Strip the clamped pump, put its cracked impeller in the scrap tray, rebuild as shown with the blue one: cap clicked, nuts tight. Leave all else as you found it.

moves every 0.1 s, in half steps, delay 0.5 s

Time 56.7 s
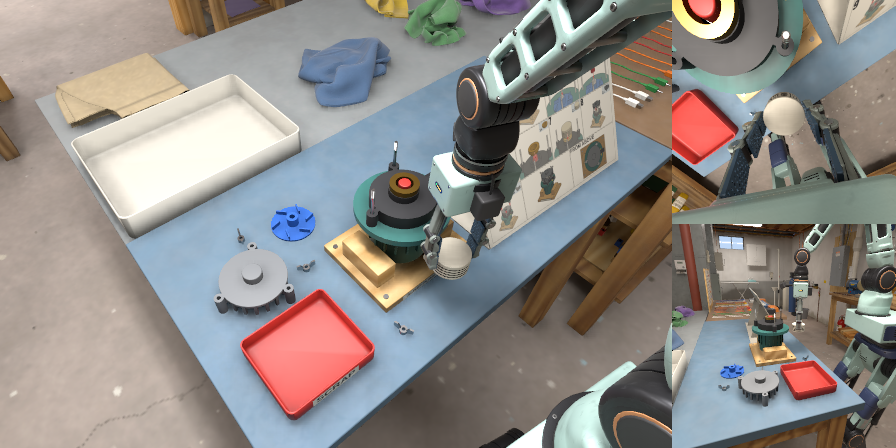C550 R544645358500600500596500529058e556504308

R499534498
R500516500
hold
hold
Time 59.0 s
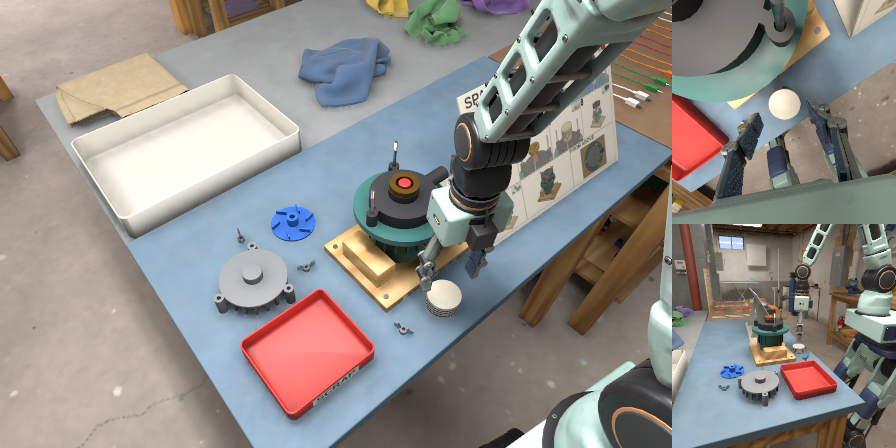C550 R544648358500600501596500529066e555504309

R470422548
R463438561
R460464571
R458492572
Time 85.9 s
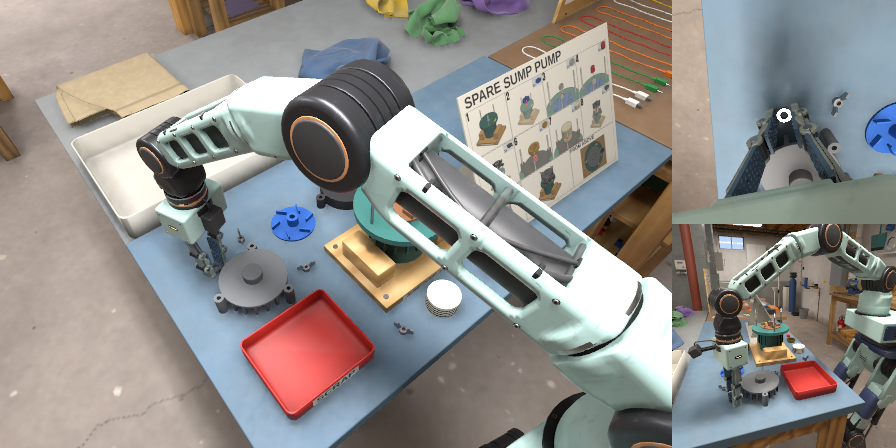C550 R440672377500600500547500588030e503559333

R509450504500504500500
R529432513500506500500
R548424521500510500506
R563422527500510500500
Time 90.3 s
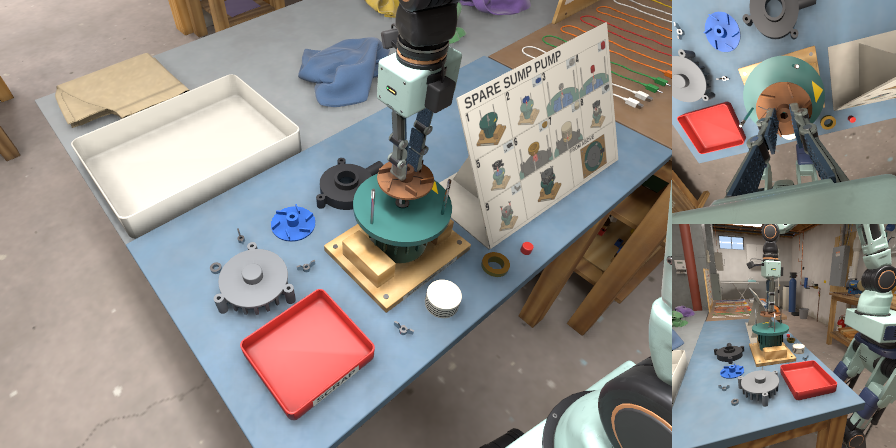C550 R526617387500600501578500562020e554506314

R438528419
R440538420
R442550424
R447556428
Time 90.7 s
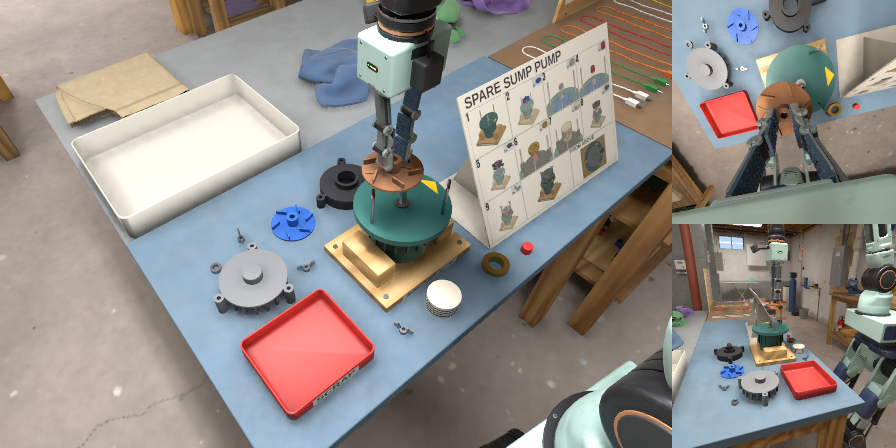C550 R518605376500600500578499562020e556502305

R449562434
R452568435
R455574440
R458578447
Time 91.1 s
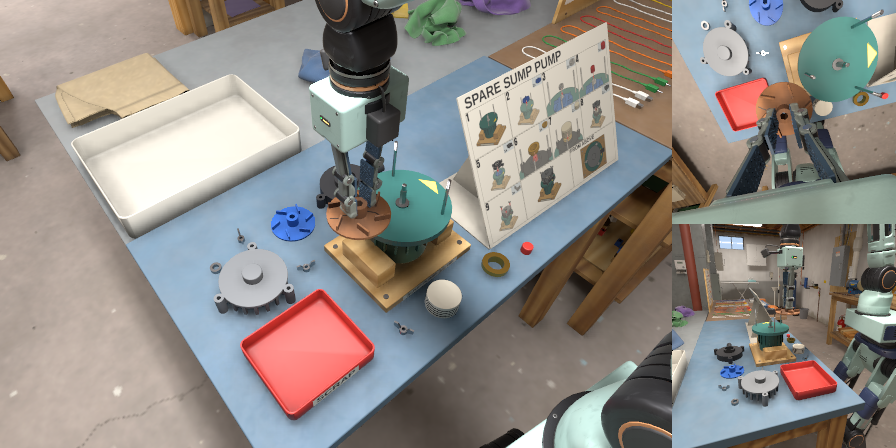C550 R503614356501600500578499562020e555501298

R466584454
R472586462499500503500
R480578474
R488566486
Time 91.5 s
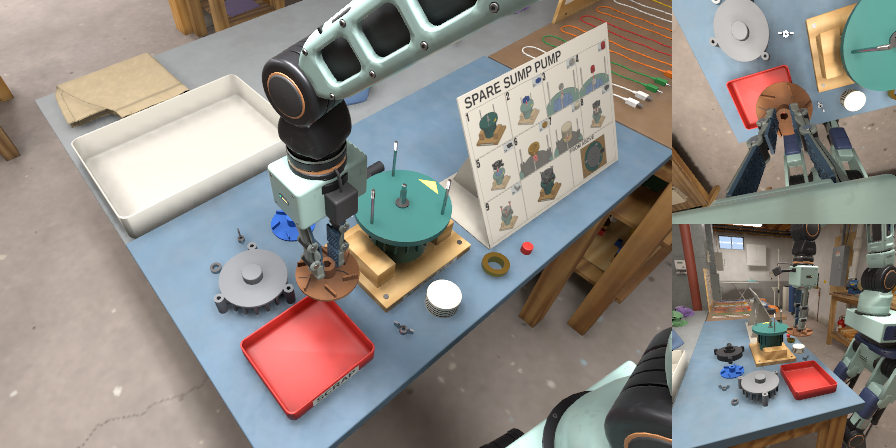C550 R494627343501600500578499562020e549502300

R495550494
R499530498
R502512499
hold
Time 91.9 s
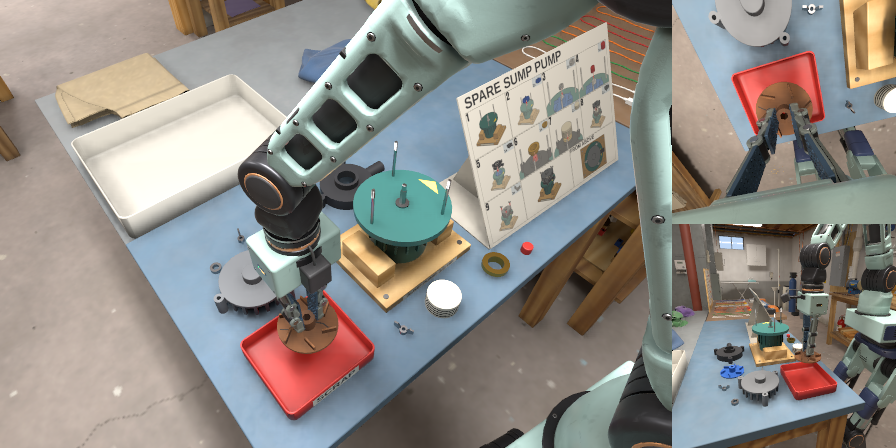C550 R487645334501600500578500562020e538507305

hold
R500518500
R500536500
R498544501
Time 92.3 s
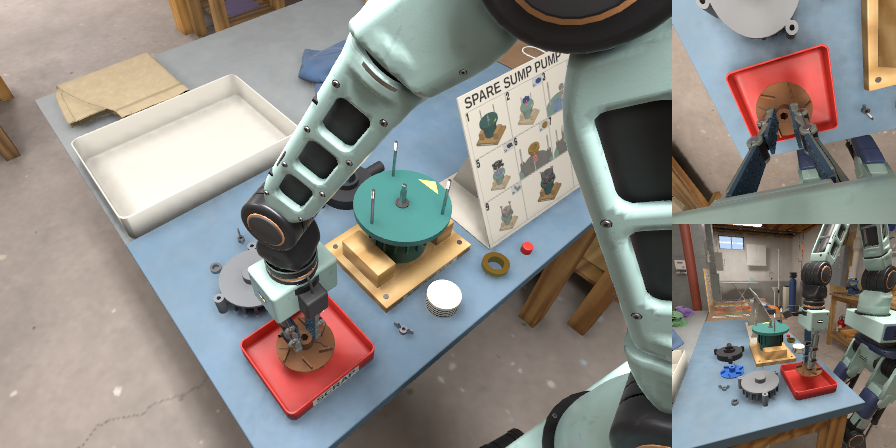C550 R486655332500600500578500562020e530512309

R500542500
R500534500
R500522500
R500510500
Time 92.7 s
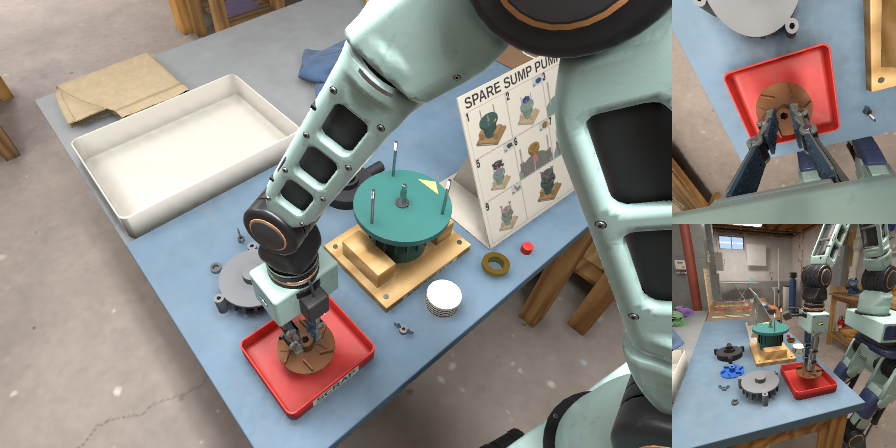C550 R486658332500600500578500562020e529513309

hold
hold
hold
R500504500
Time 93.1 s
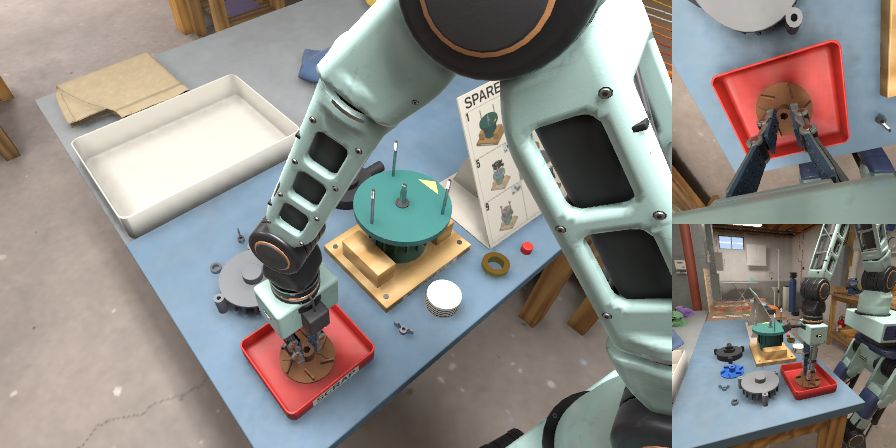C550 R486667332500600500578500562020e523519313

R500508500
R500500500
hold
hold
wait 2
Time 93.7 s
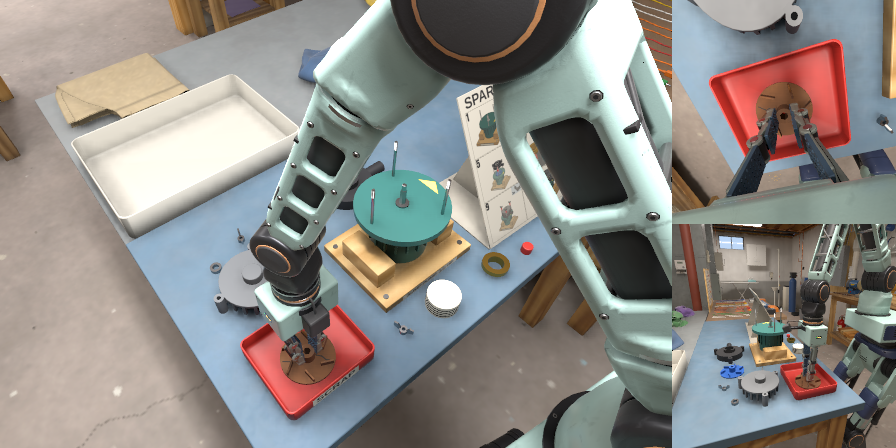C550 R486667332500600500578500562020e522519313

hold
R500500500500500500514
hold
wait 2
R500494500
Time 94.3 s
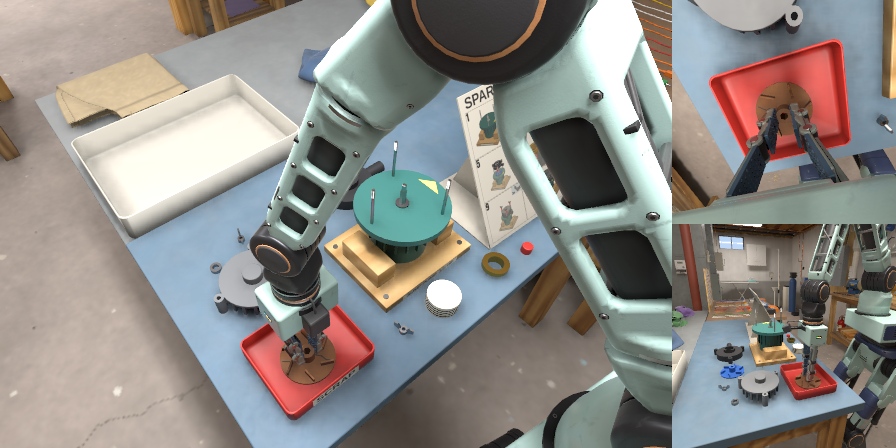C550 R486667332500600500578500562020e522519313

R500476500
R499456503500502500500
R499444512500506500500
R495444531500510500504
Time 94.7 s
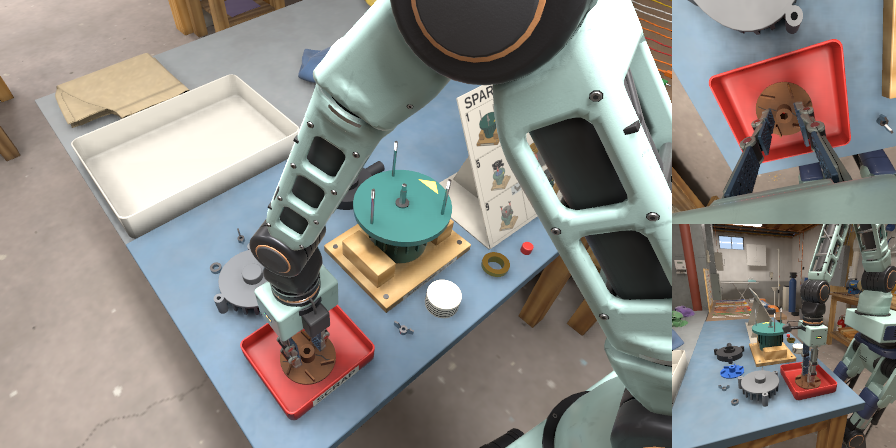C550 R486667332500600500578500562035e522519313

R491456563500512500500
R486472589499514498500
R485486604499516498500
R485494608500514500500
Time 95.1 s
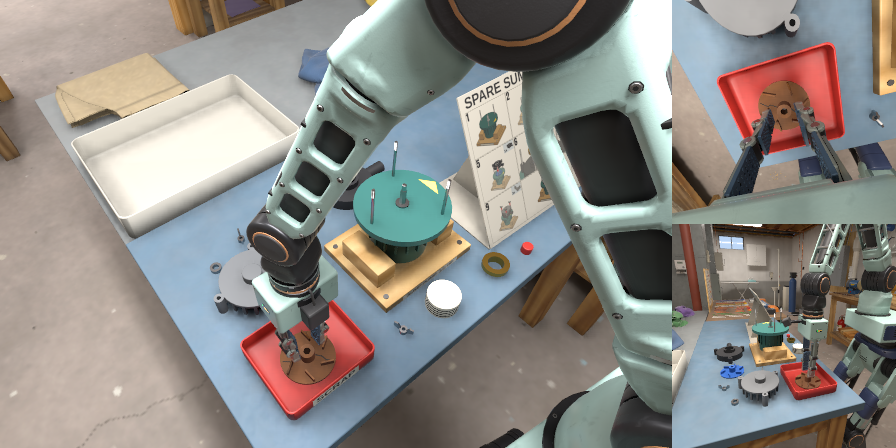C550 R486660333500600500579500561035e526516311

R486502607501514502500
R485508606501514502500
R484512606500514500500
R484516606500514500500
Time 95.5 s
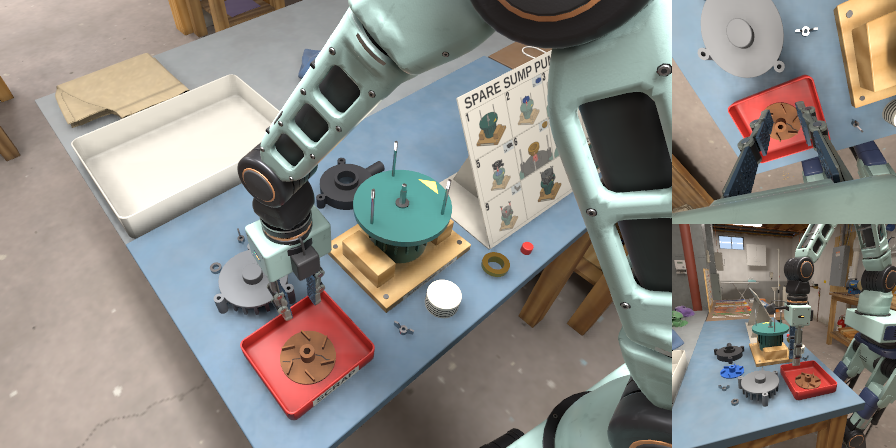C550 R483652348500600500585500553039e530514313

R484520606503514501500
R485522601503514501500
R487522587503514501500
R489524572503514501500
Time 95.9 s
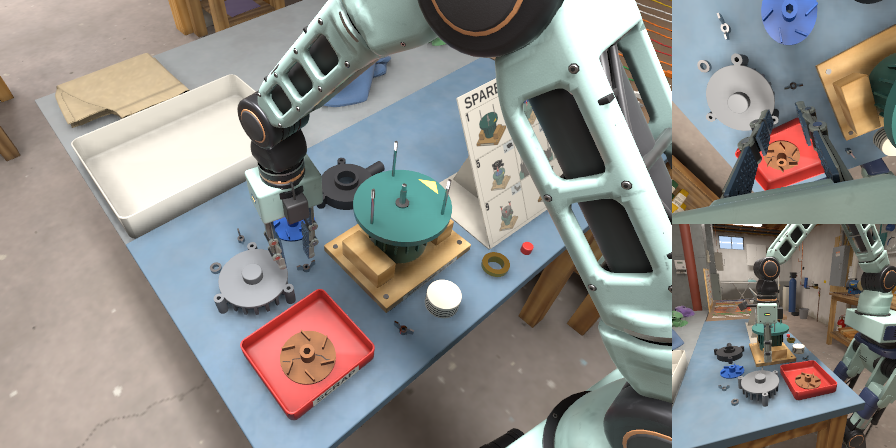C550 R480652372500600499590500544039e527522325

R493524548501514502500
R495520527501510502500
R499512512503506501500
hold
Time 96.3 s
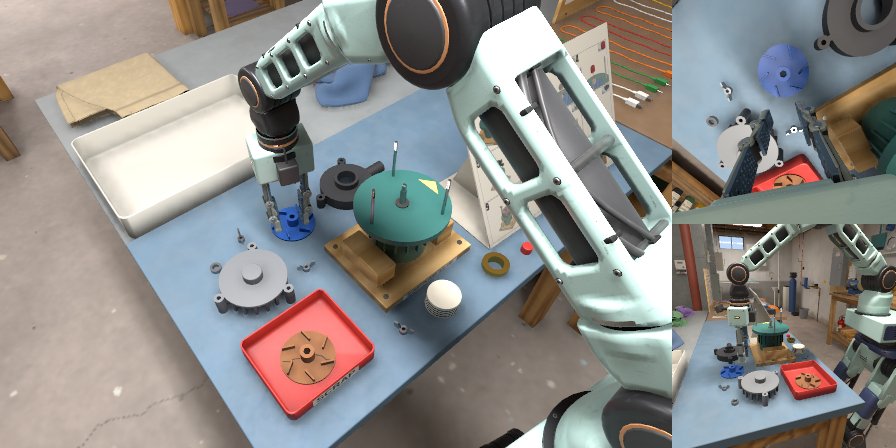C550 R476657394501600499594500534039e523536337

hold
hold
R500508504500496500500
R501516511500494500500
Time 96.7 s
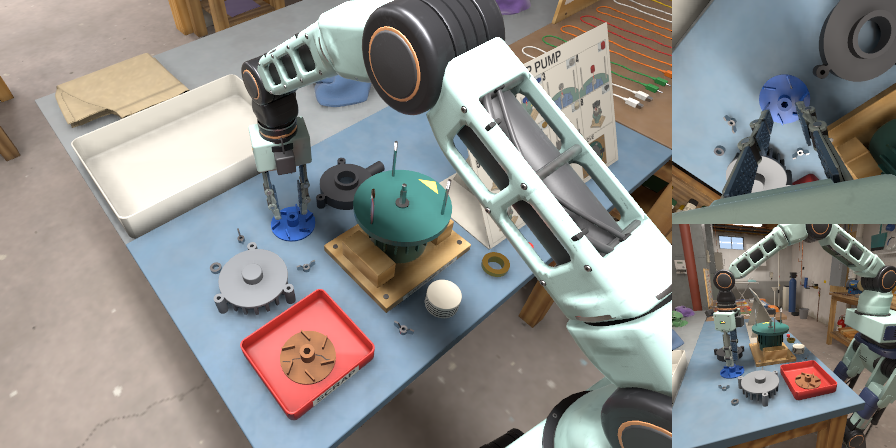C550 R475662404500600499597500525039e521547344

R502520508500496500500
R500520504
R500518500
R500514500
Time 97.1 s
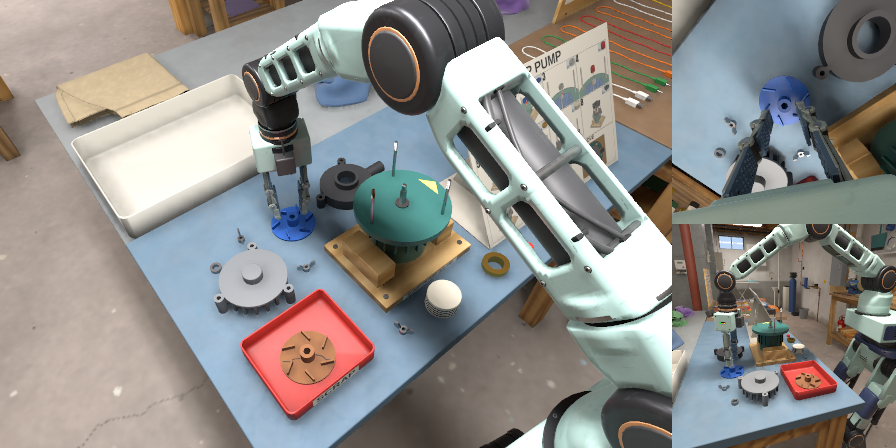C550 R475662404500600500597500525039e521546343

R500508500
hold
hold
R500500500500500500473
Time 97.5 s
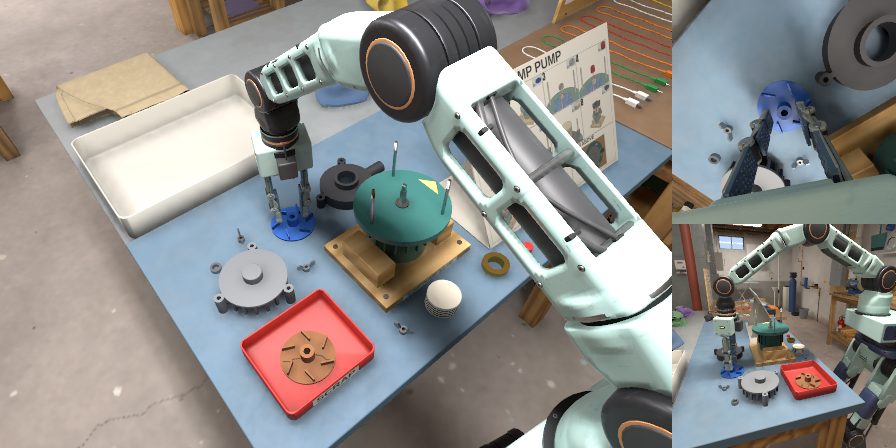C550 R475666405500600500596500528039e520550345

hold
hold
hold
hold
hold
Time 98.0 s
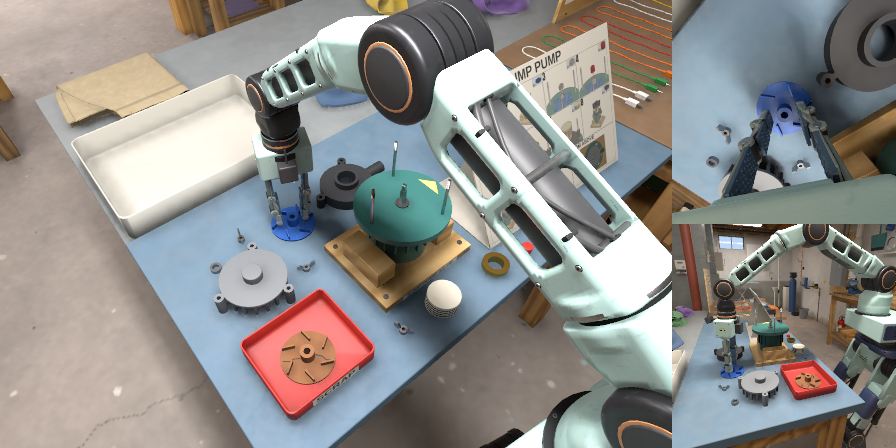C550 R475668405500600500596500528039e520551346

hold
hold
R502478499500496500500
R503452501500494500500
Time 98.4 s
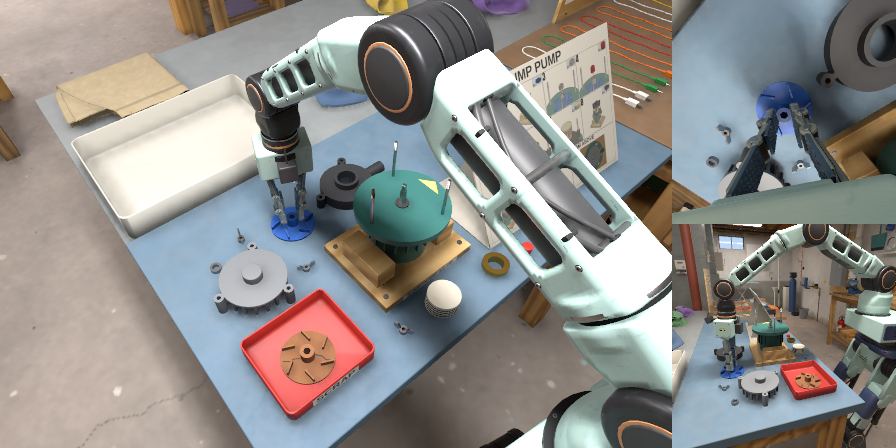C550 R475668405500600500596500528021e520551346

R508422498500492500500
R515408495500490500500
R522400491500488500500
R531400487499488498500
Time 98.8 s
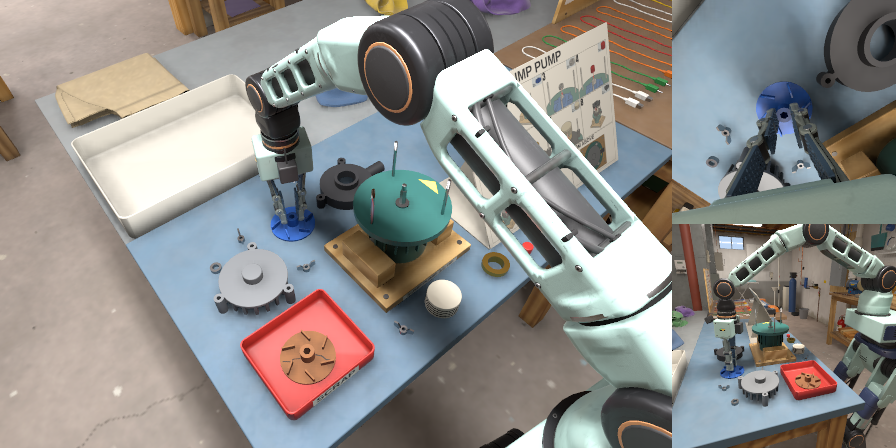C550 R475668405500600500596500528020e520551345

R543404483499488498500
R551408481497488499500
R559414480497488499500
R566420476499488498500
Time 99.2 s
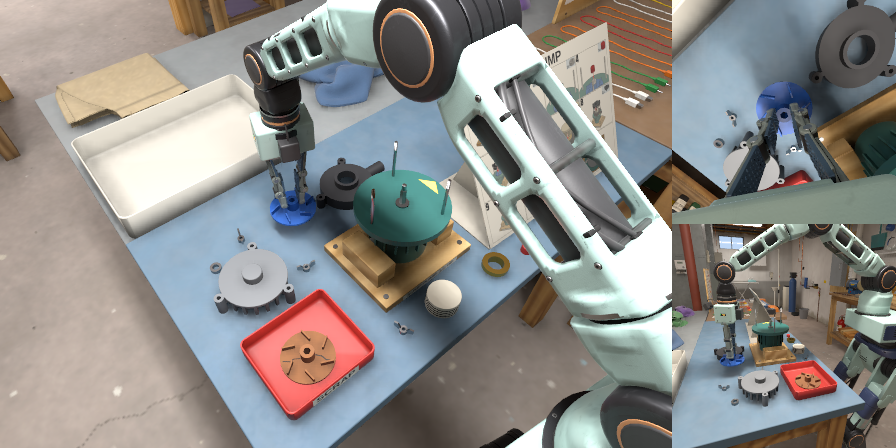C550 R477653405500600501594500533020e524541342

R573430472499488498500
R581436471499488498500
R586448471497488499500
R591460468499488498500
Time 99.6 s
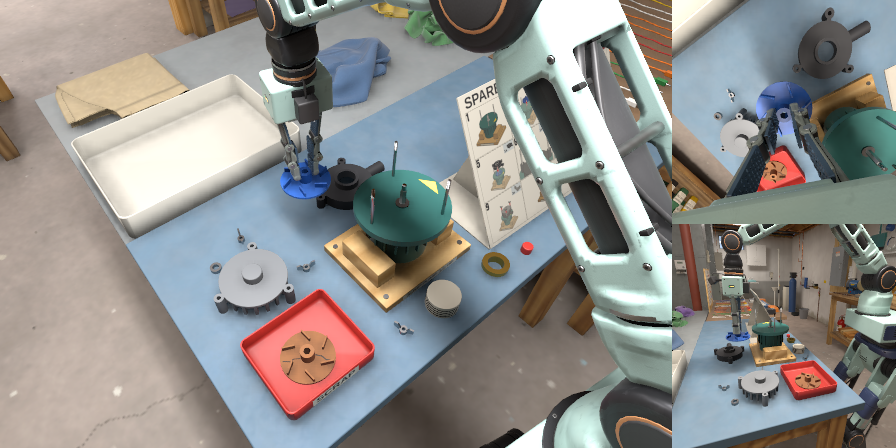C550 R486631401500600501591500542020e533526335

R590484469499490498500
R583506470499490498500
R561532479499488498500
R540548487499488498500
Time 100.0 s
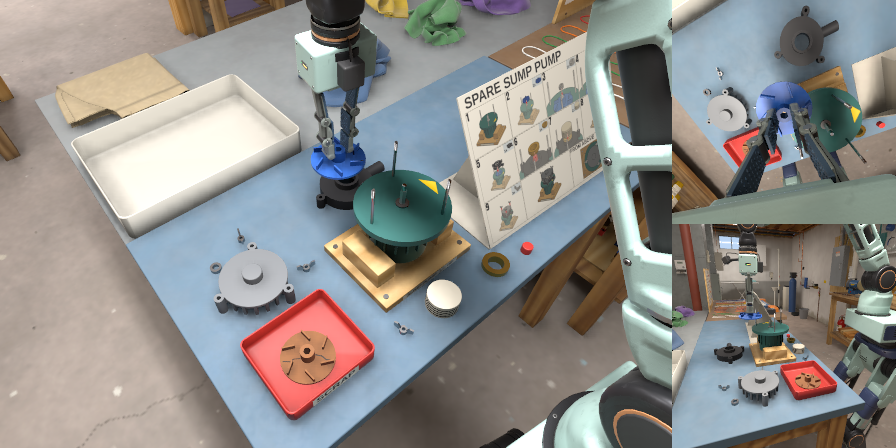C550 R502615396500600501586500550020e545514325

R519548493499492498500
R506538499499496498500
R500520500500498500500
hold
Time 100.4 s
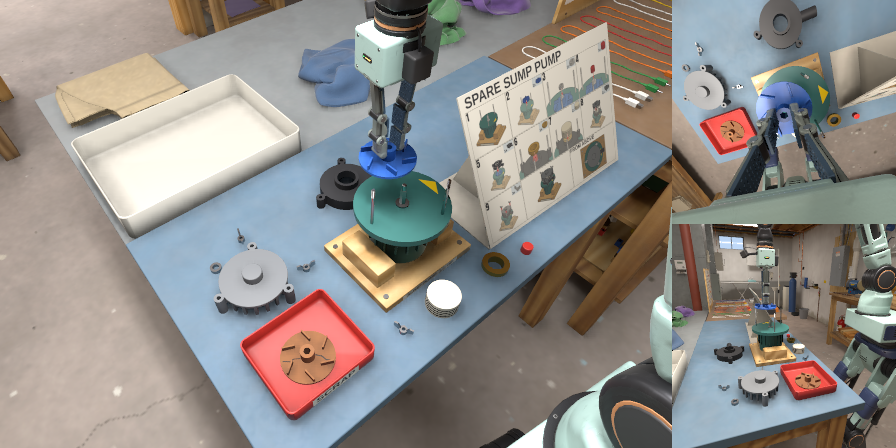C550 R523611388500600501581500558020e556506314

hold
hold
hold
R500500500
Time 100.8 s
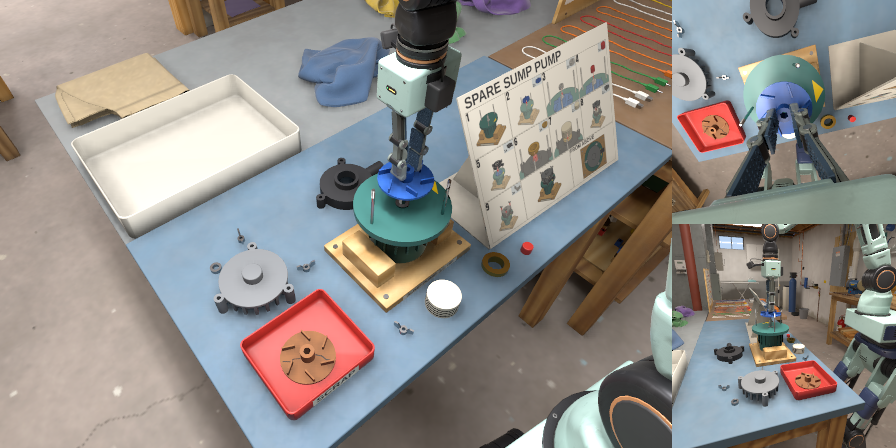C550 R527620387500600500578500563020e556507316

R500504500
R500506500500502500500
R500508500
R500510500
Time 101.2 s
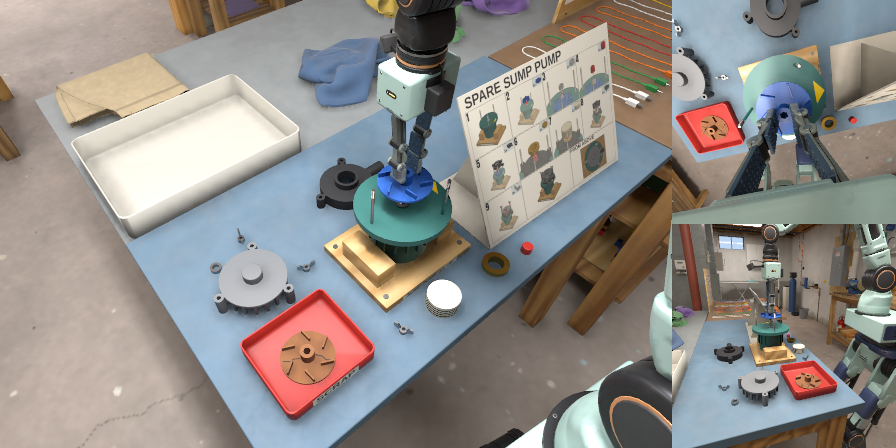C550 R526621387500600500578500563020e556507316

R500510500
R500510500
R500508500
R500508500
R500510500
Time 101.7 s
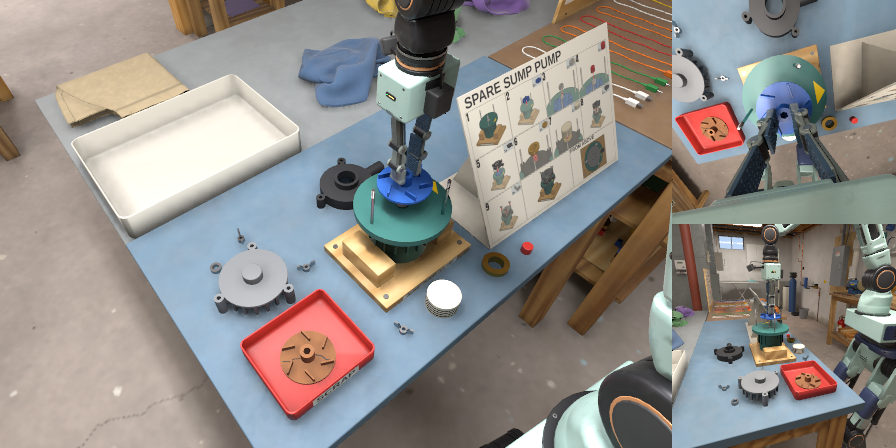C550 R526622387500600500578500562020e556507317

R500510500
R500510500
R500506500
hold
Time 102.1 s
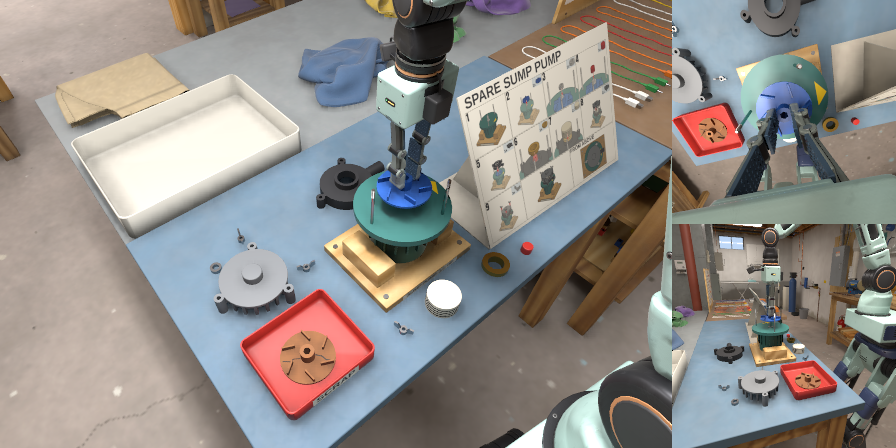C550 R526624387500600500578500562020e555507318

R500500500
hold
hold
R500520500
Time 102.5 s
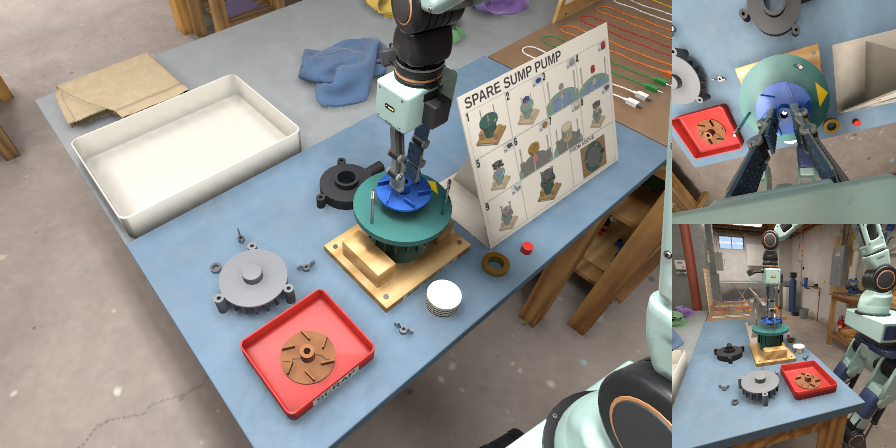C550 R526627387500600500578500562020e555508319

R500536500
R500534500
R500518500
R500506500
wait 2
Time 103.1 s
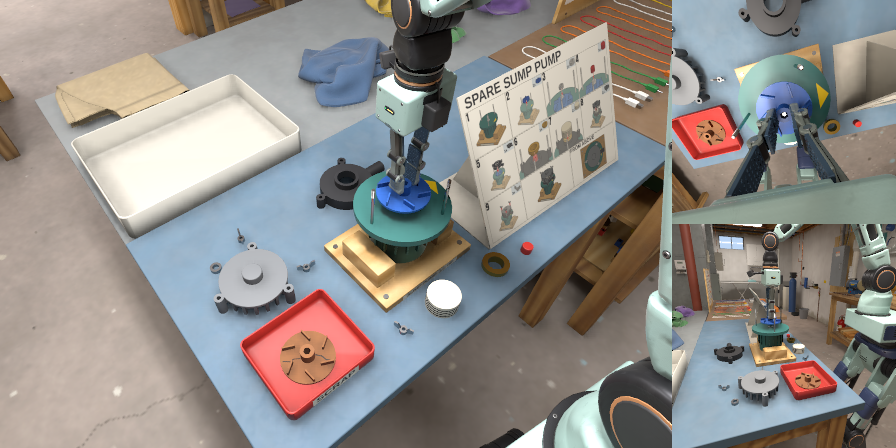C550 R526630387500600500578500562020e554509321

R500500500
hold
hold
hold
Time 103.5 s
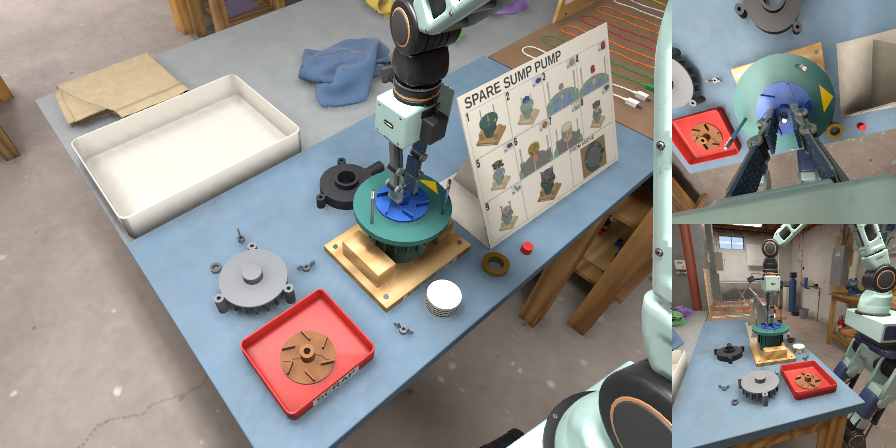C550 R526633387500600500578500562020e554510322

R500500500500500500513
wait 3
R500494500
R500476500
R494460501500498500500
R479452504500494500500
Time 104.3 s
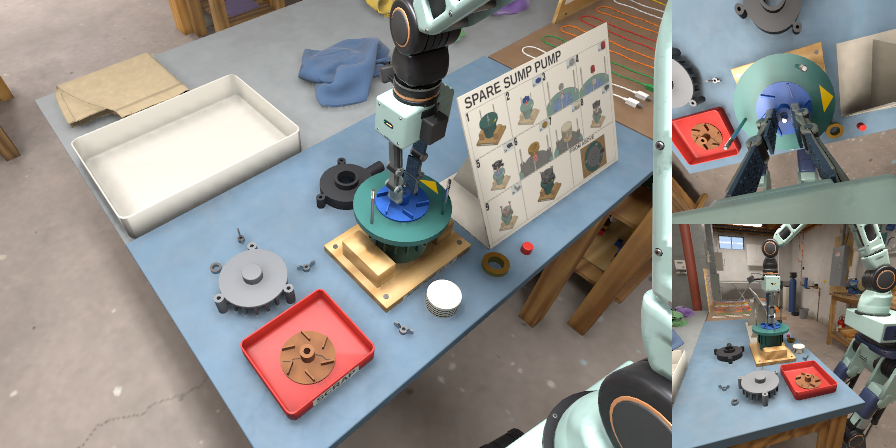C550 R526633387500600500578500562032e554510322

R458456510500490500503
R433474513500490500500
R413494514499490498500
R402510510500490500500
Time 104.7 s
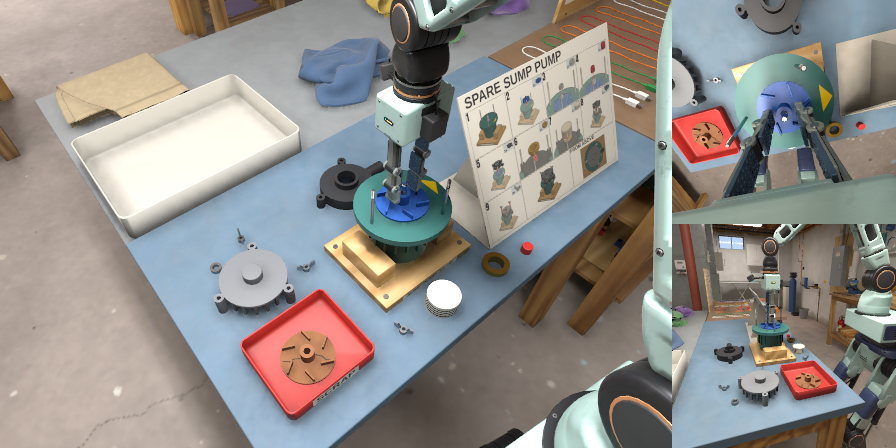C550 R526629387500600500578500562034e555508320

R402520506500490500500
R403526502500490500500
R403532499501490502500
R404538496501490502500
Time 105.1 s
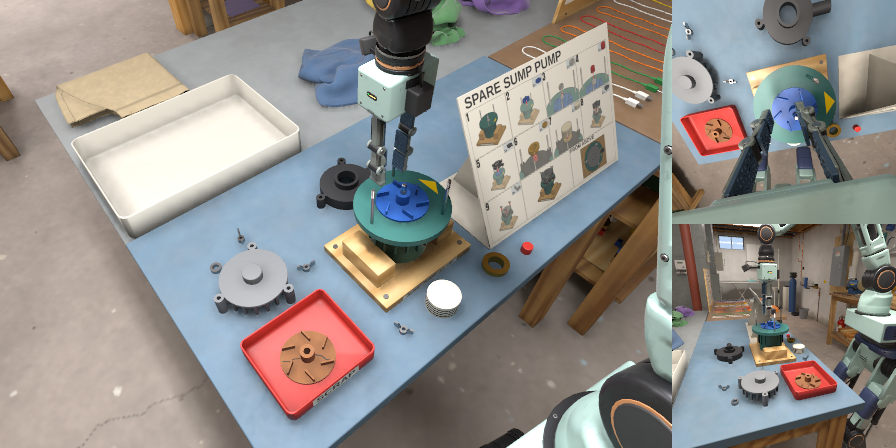C550 R515622389500600500574500568037e550510322

R407540493501490502500
R410542489501490502500
R410546485501490502500
R415548482501492502500
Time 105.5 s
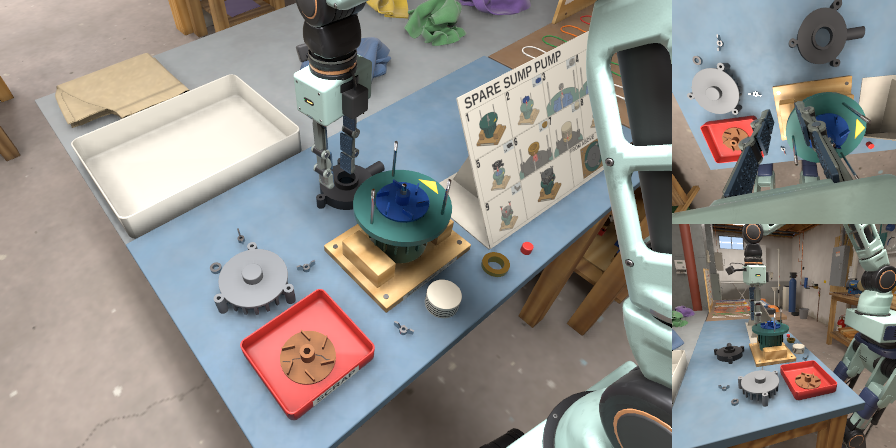C550 R493627390501600499568500573037e539518328

R417550481501492502500
R418554478501490502500
R421558477501490502500
R425562475501490502500
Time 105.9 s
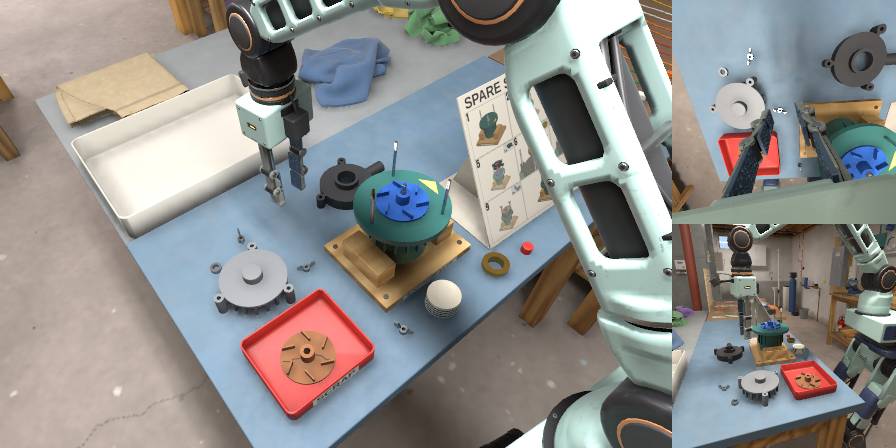C550 R475635389501600499563500578037e530526332

R437560476501490502500
R448558477501490502500
R465550484501490502500
R479540490501492502500
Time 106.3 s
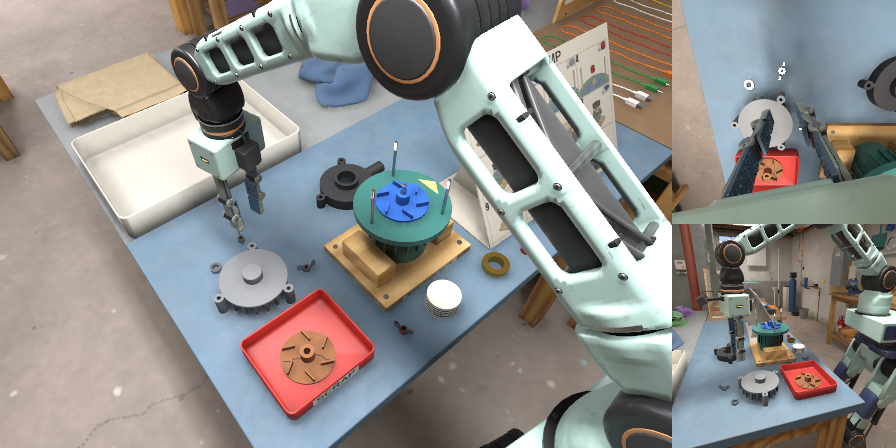C550 R454648383501600499557500582037e515541334

R491528496501494502500
R497512499
hold
hold
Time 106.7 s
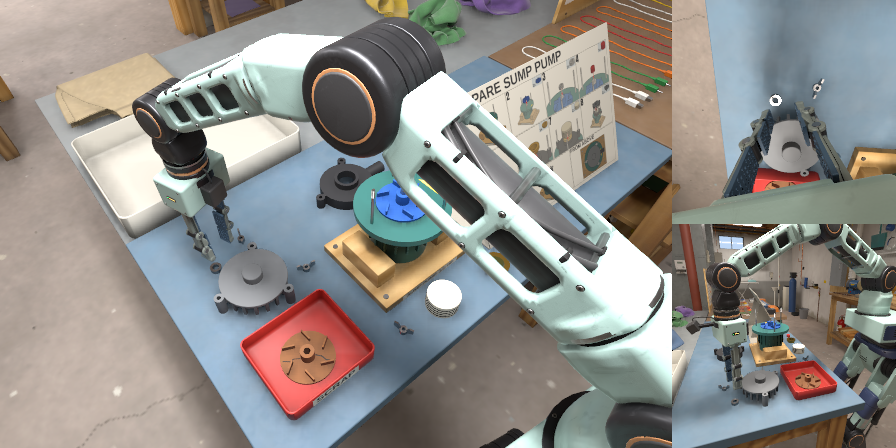C550 R443659379501600499551500586037e508551334

hold
R500514500
R501528502
R501530502
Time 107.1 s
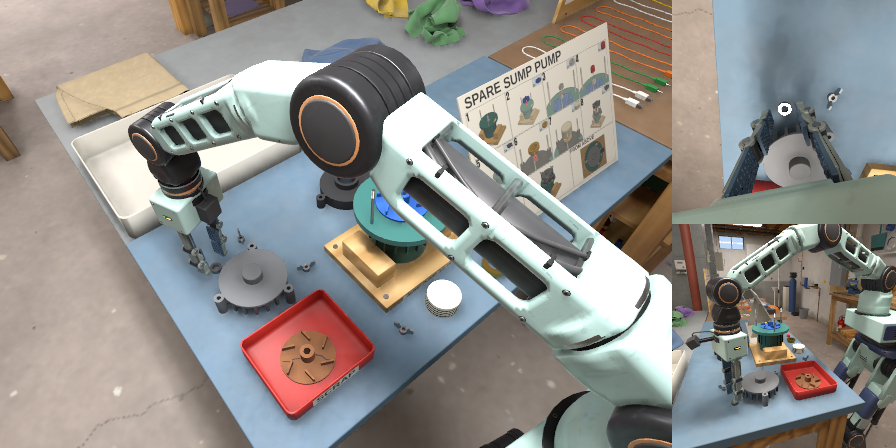C550 R440666377500600500547500588037e505556334

R500522500
R500512500
hold
hold
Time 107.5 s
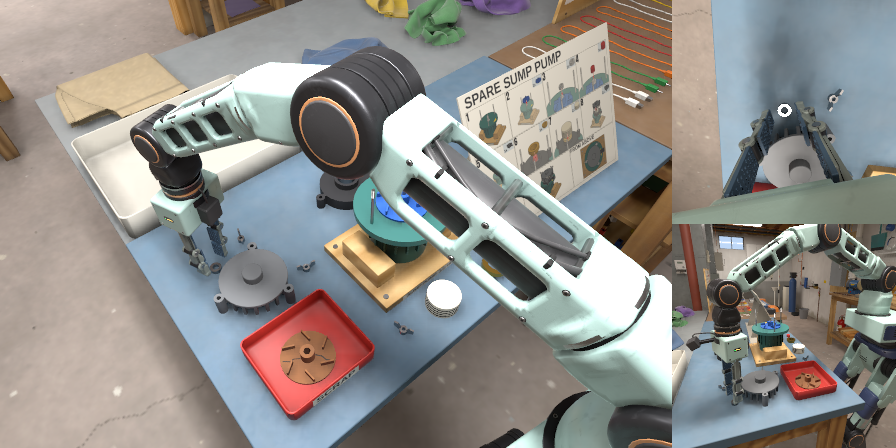C550 R440669377500600500547500588037e505557335

R500500500500500500475
hold
hold
hold
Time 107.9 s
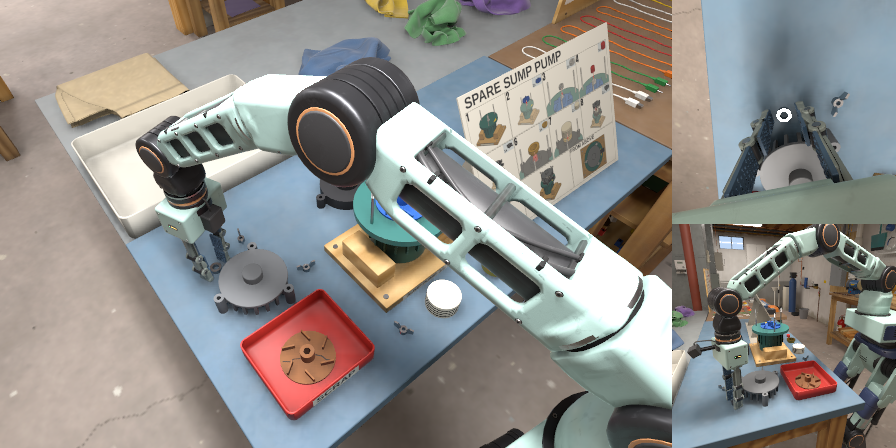C550 R440672377500600500547500588037e504559335

hold
hold
hold
R500500500500500500490
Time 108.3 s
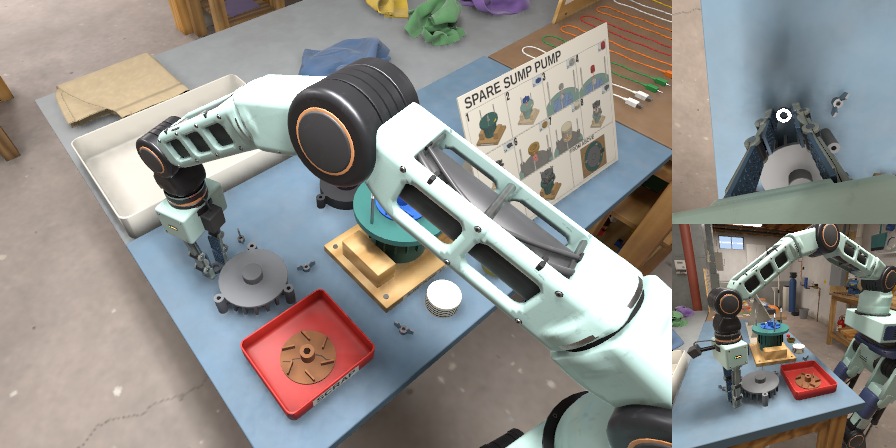C550 R440672377500600500547500588020e504559335

hold
hold
hold
hold
R503476501500504500500
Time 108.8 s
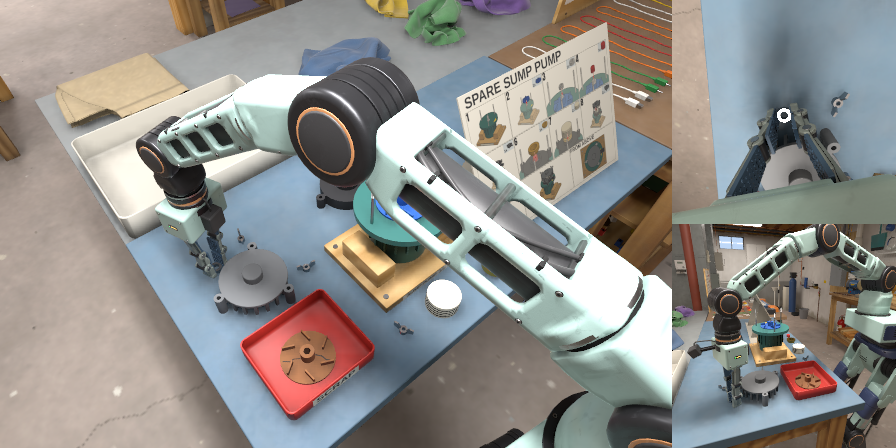C550 R440672377500600500547500588019e504559335

R509452500500510500500
R528430502500516500500
R549422505500518500500
R567422509500520500500
R580428509499522498500
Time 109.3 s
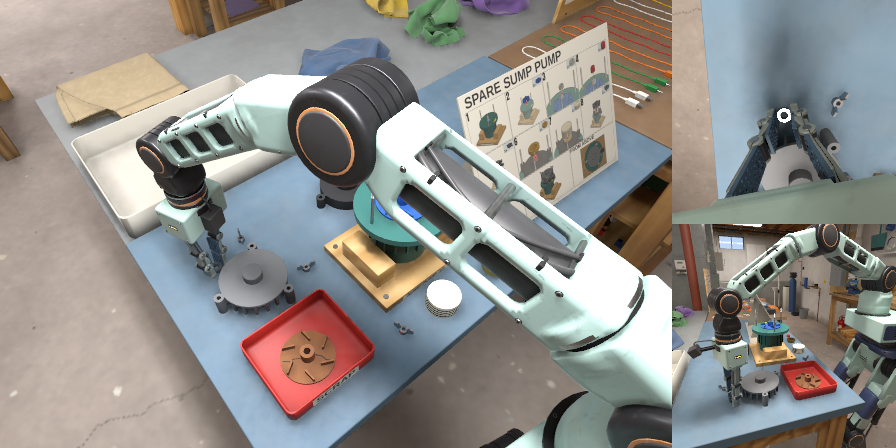C550 R440671377500600500547500588019e504559335

R588436510497520499500
R592440510497520499500
R597446510499520498500
R597448510498522496500
